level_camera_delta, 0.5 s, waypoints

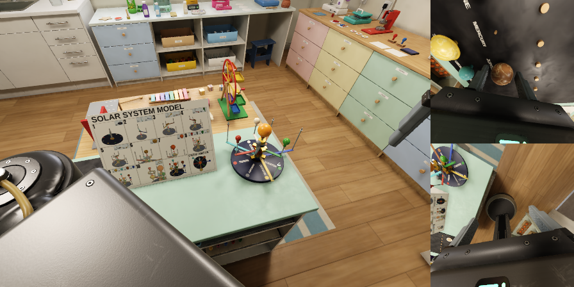R 327 210 167, 0 100 0, 81 0 -59, 110. L -663 634 206, 25 97 -6, 22 0 98, 57. Base. Head 36 48. Camera 682, 0 74 67, 100 0 0

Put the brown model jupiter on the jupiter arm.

R501501499 L500501500500501500477 B500500500
